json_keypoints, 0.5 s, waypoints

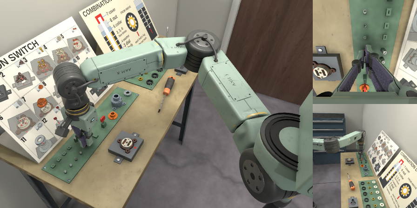R 727 24 850, 0 0 -100, 100 1 0, 1. Base. Camera 359 332 1457, 28 -65 -71, -90 -43 4
{"arm": {"points": [726.6, 24.2, 970.0, 716.0, 24.1, 850.0, 737.4, 24.2, 850.1]}, "base": [0.0, 0.0, 0.000]}

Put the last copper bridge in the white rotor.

{"arm": {"points": [720.5, 21.9, 994.9, 710.8, 23.5, 874.9, 730.5, 20.2, 875.0]}, "base": [0.0, 0.1, 0.000]}
